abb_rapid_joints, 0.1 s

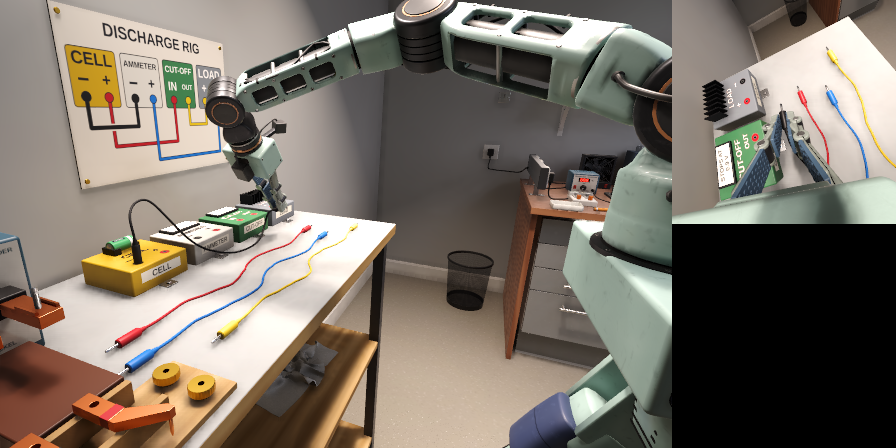R joints -143 -70 -127 64 -91 82 -55, 650 -311 85, -1 -62 -78, -98 17 -12, 11. Torso joints 353. Base. Camera 251 452 298, 30 -91 -30, -95 -32 2
MoveAbsJ [-142.8,-70.1,-126.7,64.3,-91.3,82.2,-54.9], vmax, fine, tool0;
g_MoveTo 10.8;
Set_torso [353.1];
Set_base [0.0,0.0,0.0];

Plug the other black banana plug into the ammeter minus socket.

MoveAbsJ [-139.9,-66.6,-120.7,66.7,-85.2,82.4,-45.4], vmax, fine, tool0;
g_MoveTo 0.0;
Set_base [0.1,0.0,0.0];
